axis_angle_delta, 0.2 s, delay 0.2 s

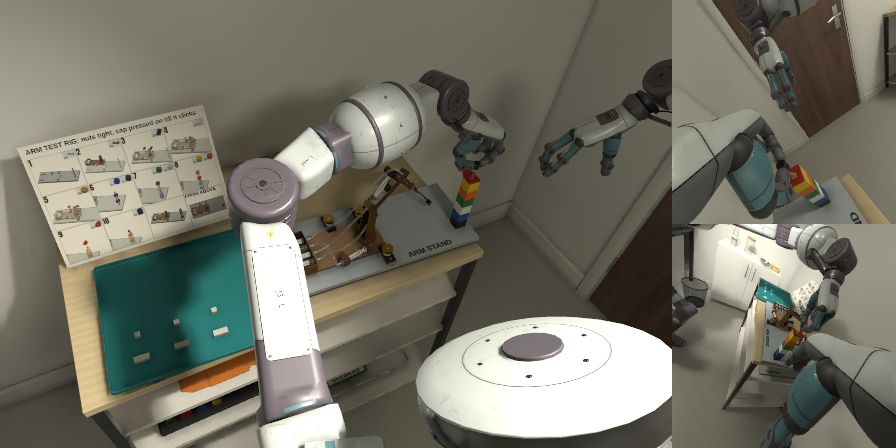R 805 -449 222, 0 1 -100, 9 100 1, 119, tips 21 -14 152, 30 130 154, 6 130 155. L 831 -207 220, 2 -5 -100, -30 95 -5, 3, tips 24 -40 133, 27 -72 135, 9 -55 79. Base. Camera -36 240 1015, 66 -9 -75, -10 -99 4

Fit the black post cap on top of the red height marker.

right position: 0.0 0.0 0.0; thumb: 0.0 0.0 0.0; index: 0.0 0.0 0.0; middle: 0.0 0.0 0.0
left position: 0.0 -0.1 -0.8; gripper: 0.0; thumb: 0.1 -0.7 -0.3; index: 0.1 0.7 -0.3; middle: 0.0 0.0 0.0
base: 0.0 0.0 0.0
